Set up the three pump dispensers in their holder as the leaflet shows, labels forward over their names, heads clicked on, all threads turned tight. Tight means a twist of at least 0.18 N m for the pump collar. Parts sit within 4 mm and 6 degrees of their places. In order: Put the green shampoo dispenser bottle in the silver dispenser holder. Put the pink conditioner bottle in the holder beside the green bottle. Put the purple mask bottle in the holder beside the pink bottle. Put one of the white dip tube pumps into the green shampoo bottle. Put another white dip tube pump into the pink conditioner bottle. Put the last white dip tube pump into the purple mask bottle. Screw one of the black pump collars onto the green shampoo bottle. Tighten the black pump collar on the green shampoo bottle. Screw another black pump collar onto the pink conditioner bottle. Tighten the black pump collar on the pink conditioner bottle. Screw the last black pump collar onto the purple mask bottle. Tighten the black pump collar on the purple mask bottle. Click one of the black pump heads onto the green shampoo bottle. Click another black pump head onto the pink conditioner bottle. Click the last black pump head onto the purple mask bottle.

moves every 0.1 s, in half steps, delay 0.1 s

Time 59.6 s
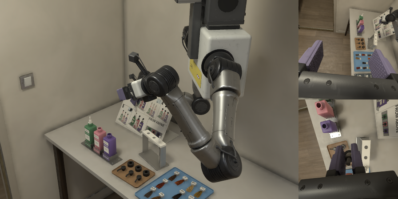C528 R476734692470590531571500570015e563727676 L486633522449551569579497561094e557675476

R381498529500484500500e390498534
R381502529500482500500e396492534
R381508529500482502500e402486532
R385514528500484502500e407480529
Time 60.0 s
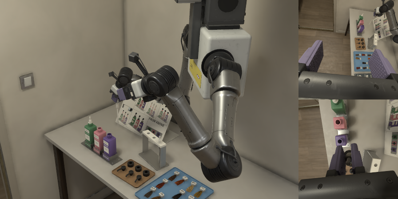C528 R449735698466590527562500579015e540726684 L486633522449551569579497561094e557675476

R391520526500484500500e417476529
R405526523500484500500e431476524
R439530515500488502500
R468528506500492502500
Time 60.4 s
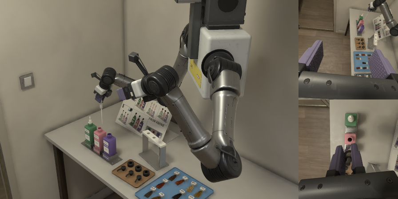C528 R429740704463590523553500585015e524721689 L486633522449551569579497561094e557675476

R490520501
hold
hold
hold
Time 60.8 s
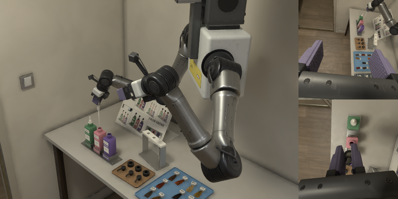C528 R428742704463590522551500586015e524721689 L486633522449551569579497561094e557675476

R500508498
R500518498500500502500
R502534500
R502550500
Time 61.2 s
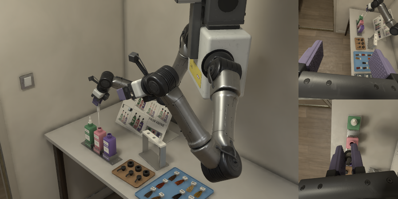C528 R428746704462590522551500586015e525721689 L486633522449551569579497561094e557675476

R500562500e510504493
R500566500e507504490
R502568498e506502494
R502566500e504502496
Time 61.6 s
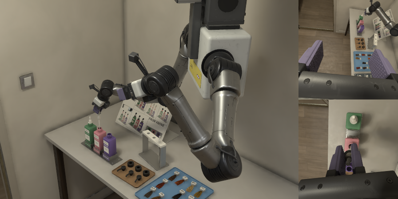C528 R428759704462590522551500586015e526722688 L486633522449551569579497561094e557675476

R500556500e500500496
R500544500e498500498
R500536500e498500498
R500536500e496500498
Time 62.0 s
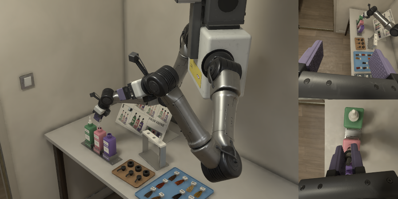C528 R428770704462590522551500586015e527722687 L486633522449551569579497561094e557675476

R500534500e494498498
R500532500e494498498
R500530500e494498498
R500524498
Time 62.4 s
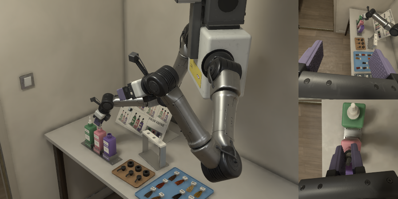C528 R428779704462590523551500586015e525721687 L486633522449551569579497561094e557675476

R500518500
R500512500
hold
hold
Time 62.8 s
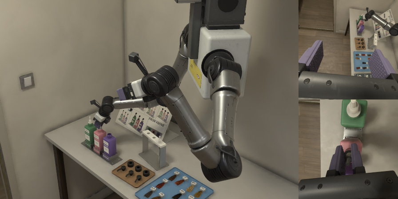C528 R428781703462590522551500586015e525721687 L486633522449551569579497561094e557675476

hold
R500500500500500500521
hold
hold
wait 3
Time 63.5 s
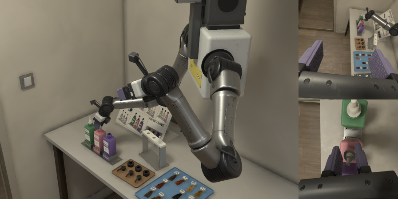C528 R428781703462590522551500586036e524721687 L486633522449551569579497561094e557675476

hold
hold
R502494500
R502480500
R506472500500502500500
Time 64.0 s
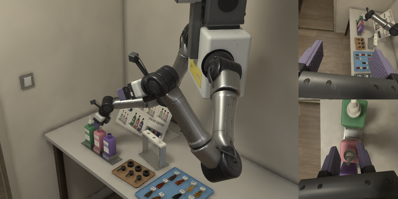C528 R428781703462590522551500586036e525721687 L486633522449551569579497561094e557675476

R514472497500506500500
R537478486500512500500
R567480474500518500500e564522466
R594484467500522500500e586524455
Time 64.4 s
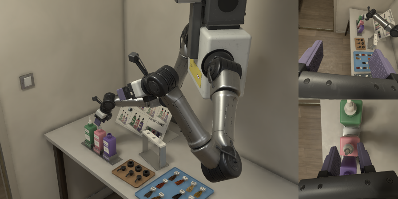C528 R432775702463590524556500583036e530723686 L486633522449551569579497561094e557675476

R606484464500524498500e597520452
R612486462500524498500e601514450
R614486460500524500500e603506448
R616488459500522500500e605498446
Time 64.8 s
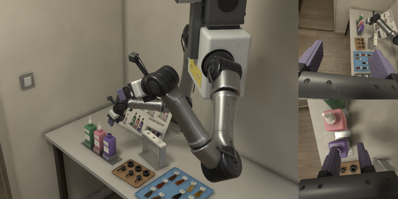C528 R457771693469590531571501571036e556728673 L486633522449551569579497561094e557675476

R616490459500522500500e603490444
R616492459502522498500e601484452
R616494459502524498500e603478476
R614496460500524500500e600474498
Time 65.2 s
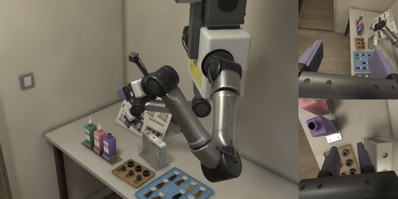C528 R480768686474590535580500560036e573725664 L486633522449551569579497561094e557675476

R616500459500522500500e599470512
R610506462500522498500e591468509
R602514464500524498500e577468508
R579518472500520500500e555474509
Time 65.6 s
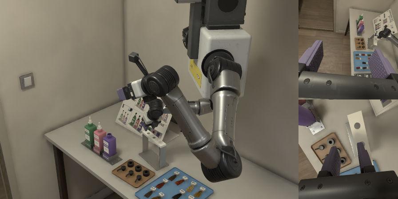C528 R505768677480590540590500545036e595719665 L486633522449551569579497561094e557675476

R547522485500514500500e530484502
R520518493498508500500
R506510496498504500500
hold
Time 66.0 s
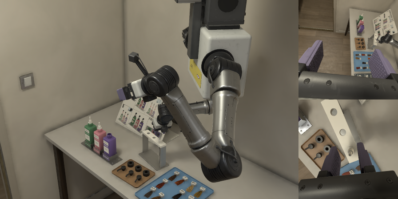C528 R517772673485590541594500534036e603715666 L486633522449551569579497561094e557675476

hold
hold
R498510500
R498524500
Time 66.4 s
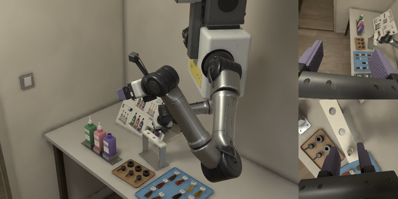C528 R517773673485590541594500533036e603715666 L486633522449551569579497561094e557675476

R500538502502500498500
R500546502
R500540500500500500500
R500526500
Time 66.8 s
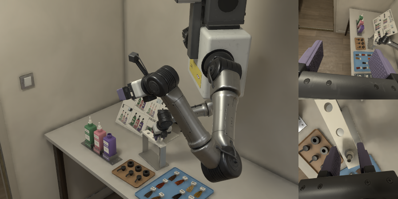C528 R517781673486590542594499533036e601716666 L486633522449551569579497561094e557675476

hold
R500502500
R500500500
hold
R500500500500500500477
R500500500
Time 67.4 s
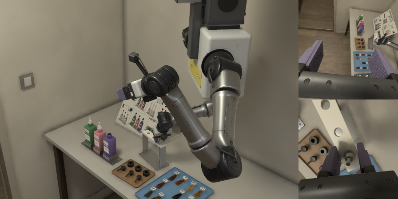C528 R517784673486590541594500533036e600717667 L486633522449551569579497561094e557675476

hold
hold
hold
hold
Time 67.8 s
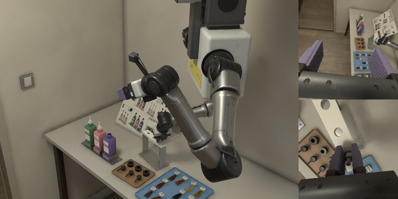C528 R517784673486590542594500533016e600717667 L486633522449551569579497561094e557675476

R500496500
R500484500
R500466500
R500442500
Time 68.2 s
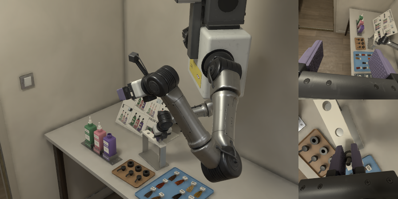C528 R517780673486590541594500533015e601716667 L486633522449551569579497561094e557675476

R500420500
R500402500e511496519
R500390498e507500522
R500388502e502500504
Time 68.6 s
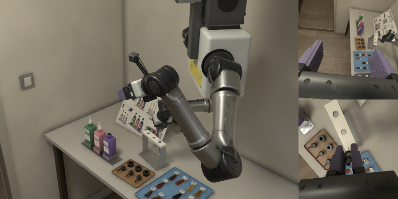C528 R517762673486590541594500533015e603715668 L486633522449551569579497561094e557675476

R500400500e497500486
R494418500500496500500e491502476
R484440503500492500500e481508483
R456460508502486500500e452524503
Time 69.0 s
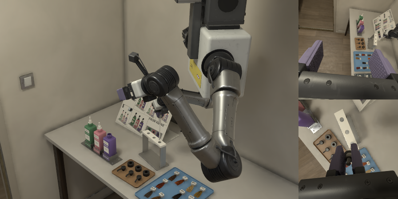C528 R515741673484590540593500536015e602716666 L486633522449551569579497561094e557675476

R427474516502478500500e423538520
R403484519500474500500e402544530
R391492522500472500500e390540534
R383496525500472500500e388530536
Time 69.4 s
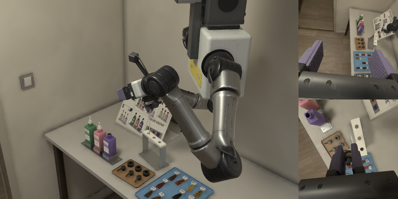C528 R499737676478590538586500551015e588722669 L486633522449551569579497561094e557675476

R385500524500474500500e392520536
R385504522500474500500e398512536
R387508522500472500500e402506538
R387508522500472500500e406500537
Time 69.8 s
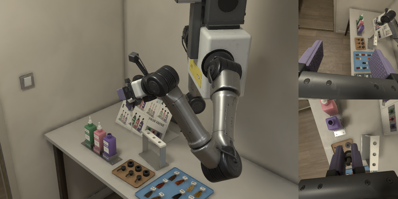C528 R470738682470590532572499569015e558728679 L486633522449551569579497561094e557675476

R389510522500474502500e412494541
R397514520498474502500e421488549
R413516519500474500500e434486542
R441516513500480500500
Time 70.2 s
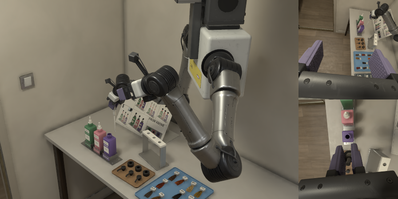C528 R447740687465590526557499582015e540725688 L486633522449551569579497561094e557675476

R468514504498486500500
R488510501
R496504500500498502500
hold
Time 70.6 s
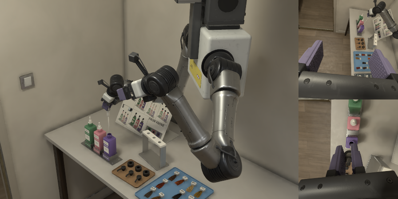C528 R443742688463590523552500586015e537724690 L486633522449551569579497561094e557675476

hold
R502506500502500500500
R504518500502500502500
R504536500
